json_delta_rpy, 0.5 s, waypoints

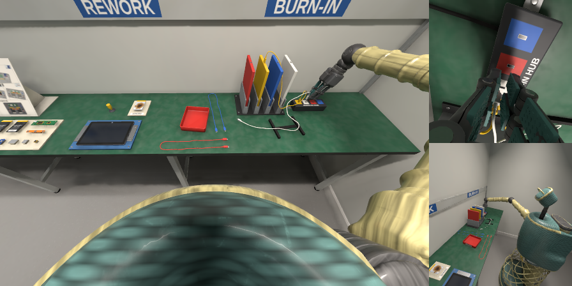R 844 -589 83, -1 29 -96, -100 -1 1, 12. Base. Camera 123 -2 608, 58 0 -81, 0 -100 0

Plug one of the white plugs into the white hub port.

{"arm": {"position": {"x": -1.6, "y": -0.8, "z": -0.9}, "grip": 0.00}}
